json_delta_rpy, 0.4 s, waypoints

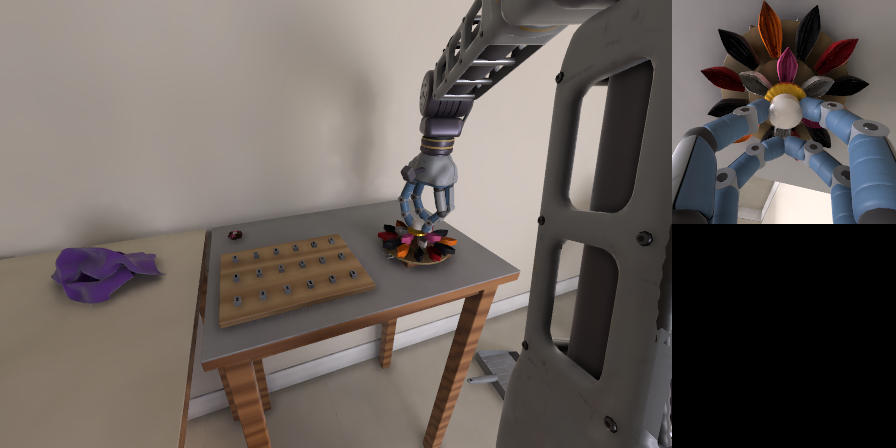R 766 -196 70, 1 0 -100, 94 35 0, 21, tips 18 -17 147, 18 20 147, -18 6 143, -18 -6 142. Base. Head -19 28. Camera 327 160 344, 83 -29 -47, -33 -94 0

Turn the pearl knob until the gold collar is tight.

{"arm": {"position": {"x": -14.0, "y": 2.0, "z": 0.1}, "rotation": {"roll": -0.1, "pitch": 0.0, "yaw": -52.1}, "grip": 0.05, "thumb": {"thumb_x": 0.0, "thumb_y": 16.1, "thumb_z": -7.0}, "index": {"index_x": 0.0, "index_y": -24.9, "index_z": -10.0}, "middle": {"middle_x": 0.0, "middle_y": -10.0, "middle_z": -5.0}, "ring": {"ring_x": 0.0, "ring_y": 10.0, "ring_z": -5.0}}}
